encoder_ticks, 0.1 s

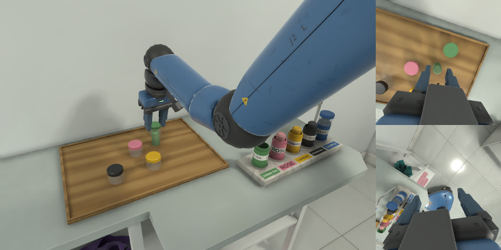R joints 0 38 77 0 -115 10, 637 -213 205, 0 0 -100, -17 -99 0, 94. L joints 35 28 71 -1 -85 3, 554 547 86, 20 15 -97, 61 -79 0, 39. Torso joints 764. Base. Camera -103 397 475, 86 6 -51, 8 -100 1
2045,2483,2926,2048,737,2162,94,2443,2369,2861,2042,1079,2079,39,764,0,0,2048

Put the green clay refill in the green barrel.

2045,2483,2926,2048,737,2162,94,2445,2371,2848,2042,1090,2077,39,764,0,0,2048
